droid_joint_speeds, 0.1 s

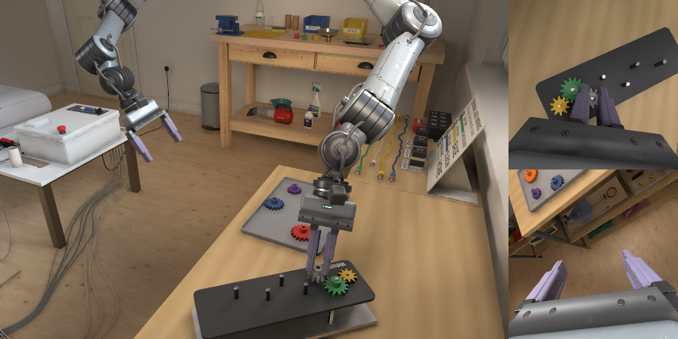R joints 45 19 -70 73 -67 -9 -140, 411 15 126, -21 50 -84, 97 1 -24, 94. L joints 7 54 -21 72 -31 -29 -101, 500 571 98, 47 19 -86, 38 -93 0, 17. Torso joints 552. Base. Camera 980 816 573, -68 -56 -47, -65 76 2

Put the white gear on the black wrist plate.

[0.00, 0.00, 0.00, 0.00, 0.00, 0.00, 0.00, 0.00, 0.03, -0.05, -0.05, -0.09, 0.07, 0.03, -0.06, 1.00, 0.000, 0.000, 0.000, 0.00]
